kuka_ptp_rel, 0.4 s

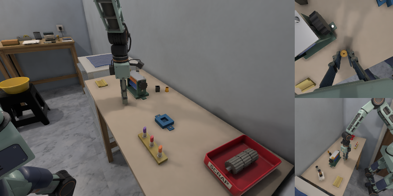R joints 35 43 42 112 -44 42 -106, 484 -14 25, 1 0 -100, -63 -77 0, 24. Torso joints 369. Base. Camera 94 -440 388, 68 50 -54, 60 -80 1

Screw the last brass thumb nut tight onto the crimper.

PTP_REL {A1 0.15, A2 -0.20, A3 0.20, A4 0.01, A5 0.19, A6 0.19, A7 -0.14}
GRIP(9.0)
